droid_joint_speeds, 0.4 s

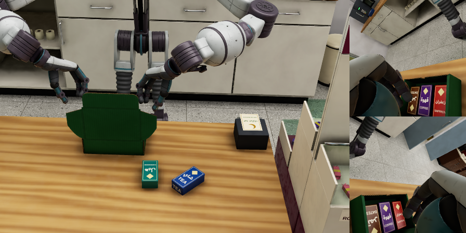R joints 79 50 -65 91 115 -81 -105, 672 -191 241, 26 27 -93, -69 73 2, 40, tips 21 28 153, 30 88 154, 6 88 154. L joints 85 41 -75 88 116 -77 -107, 685 93 230, 24 -29 -93, 76 65 -1, 40, tips 21 -28 153, 29 -88 154, 6 -88 155. Torso joints 538. Base. Camera 2080 185 1152, -82 0 -58, -2 100 2

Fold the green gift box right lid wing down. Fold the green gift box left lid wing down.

[0.02, -0.10, -0.02, -0.14, 0.00, -0.14, -0.22, 0.66, 0.000, 0.000, 0.000, 0.000, 0.000, 0.000, 0.000, 0.000, 0.000, 0.00, 0.00, 0.00, 0.01, 0.00, 0.00, 0.01, 0.66, 0.000, 0.000, 0.000, 0.000, 0.000, 0.000, 0.000, 0.000, 0.000, 0.001, 0.000, 0.000, 0.000]
